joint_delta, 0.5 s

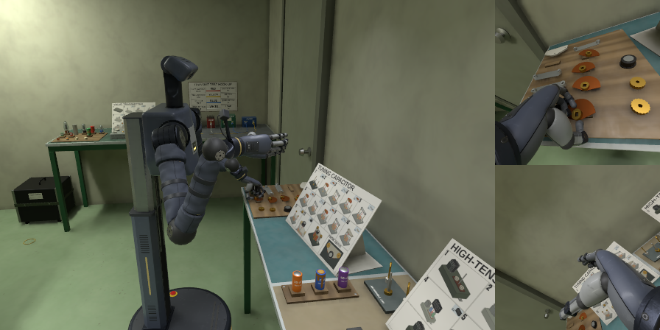R joints 13 36 44 129 91 -77 74, 423 -315 455, 32 95 -4, 95 -32 -1, 96, tips 15 -12 123, 21 106 124, 4 106 125, -13 107 122, -28 104 102. L joints -4 35 -36 130 -6 -81 83, 396 166 3, 12 -26 -96, -87 -49 3, 16, tips 17 -25 106, 17 -69 107, 6 -44 74, -9 -40 66, -21 -39 59. Torso joints 782. Base. Camera 362 -1393 711, -1 95 -32, 100 0 0

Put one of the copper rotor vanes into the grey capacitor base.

R500500499499500500500500 L500500500498501501500495t500499500i501508501m500500500r500500500l500500500
